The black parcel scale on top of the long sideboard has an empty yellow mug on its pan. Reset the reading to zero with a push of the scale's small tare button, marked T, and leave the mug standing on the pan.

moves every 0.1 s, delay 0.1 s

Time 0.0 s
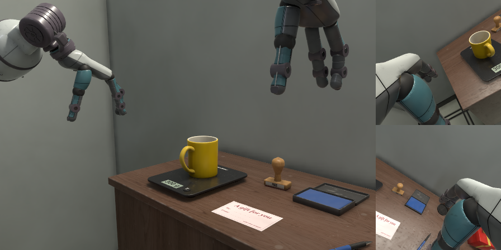C510 R547510393500600499576501565119t521486652i530630654m506630655e486446268 L440535487500600500424500435119t522514652i530370654m506370654e323518521

hold
Rt509505502i500504498m500501500
Rt546532501i502518492m500511498
Rt571569484i504529484m500528494 L500500500
R500500500t560598459i506534476m500541485
Rt511603443i506530473m501543476
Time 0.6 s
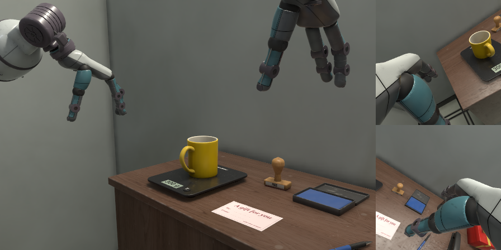C510 R547510393500600499576501565084t597554636i534657639m506660648e486446268 L440535487500600500424500435119t522514652i530370654m506370654e323518521

Rt477574456i504520481m501523484
Rt478534479i501507493m500512489
Rt488509496i498499501m500503497
Rt496490509i491470523m499477515
Rt491473515i488429532m499410522
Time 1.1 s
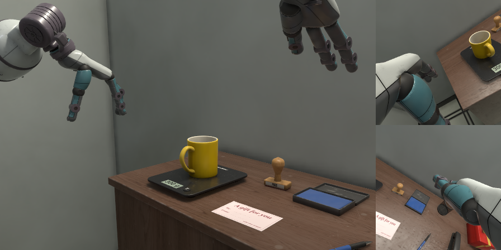C510 R547510393500600499576501565029t576622597i533664634m506680635e486446268 L440535487500600500424500435119t522514652i530370654m506370654e323518521

Rt478457513i493404522m501378480
Rt464448499i498423505m503407444
Rt467458494m502463447
Rt480476492
Rt488493494i501497499m501499494
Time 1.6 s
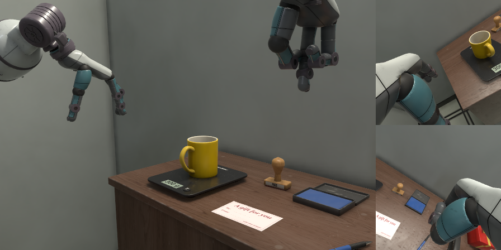C510 R547510393500600499576501566000t540558606i525563655m508555595e486446268 L440535487500600500424500435119t522514652i530370654m506370654e323518521

Rt493497496i500497499
R495504505t498499497m500500499
R487509514501499499500t499499498
R477516525503497497500t498501497
R469521533504496496500i500499500
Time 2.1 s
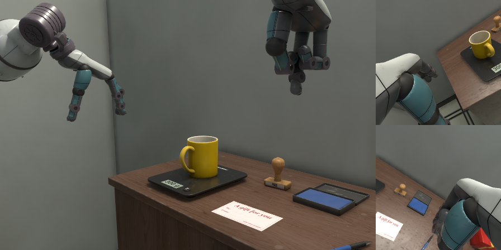C510 R542513398501600501574498567000t532553603i526560654m508555593e487444271 L440535487500600500424500435119t522514652i530370654m506370654e323518521

R465525537504496496500t499502497
R464528538504497497500t499502498
R464529538505496497500
R464530537505496497500i500499500
R465531537505496496500
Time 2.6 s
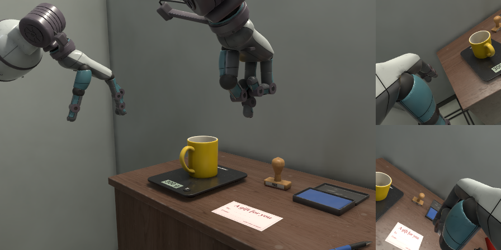C510 R525527418508599508570489571000t530555600i526560654m508555593e490439285 L440535487500600500424500435119t522514652i530370654m506370654e323518521

R466532536505496496500i500499500
R467535535505496496500
R468537534505496497500
R469539533505496497500
R472541531505496496500
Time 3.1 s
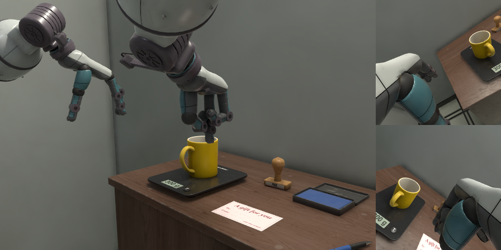C510 R509545436513598515564480574000t530555600i526560654m508555593e499444305 L440535487500600500424500435119t522514652i530370654m506370654e323518521

R475541527504497497500i500499500e526541533
R480538521503498498500e525546525
R487532514i500499500e520542517
R492525509e515536511
R496516505e511527502
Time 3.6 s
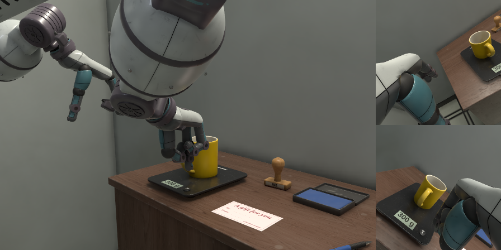C510 R500562446516597519561475575000t530555600i526560654m508555593e510463318 L440535487500600500424500435119t522514652i530370654m506370654e323518521

Re505514500
R500501500501500500500
R500499500
hold
hold
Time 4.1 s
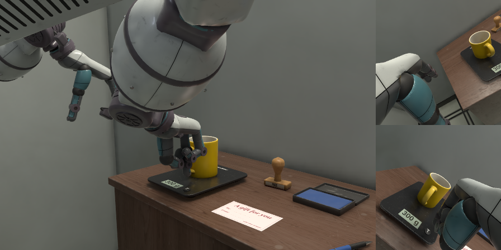C510 R499564446516597520561474575000t530555600i526560654m508555593e511467318 L440535487500600500424500435119t522514652i530370654m506370654e323518521

R500503500
R499505500
R499506501
R499505501
R499506501
R499506500
